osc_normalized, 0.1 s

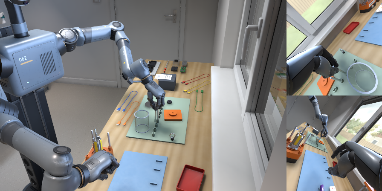R 694 -183 178, 4 49 -87, 8 86 50, 18, tips 17 23 123, 26 70 125, 6 44 75, -13 40 67. L 587 297 131, -1 0 -100, -100 1 1, 0, tips 17 -38 123, 24 -52 124, 6 -53 125, -13 -42 59. Base. Camera 1133 -595 797, -50 71 -49, 83 56 -3

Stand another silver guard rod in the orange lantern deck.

[0.000, 0.000, 0.000, 0.000, 0.000, 0.000, 0.63, 0.000, 0.000, 0.000, 0.000, 0.000, 0.000, 0.000, 0.000, 0.000, 0.000, 0.000, 0.000, 0.007, -0.108, 0.033, 0.002, -0.002, -0.078, 1.00, 0.000, 0.000, 0.000, 0.000, 0.000, 0.000, 0.000, 0.000, 0.000, 0.000, 0.000, 0.000, 0.000, 0.000, 0.000]
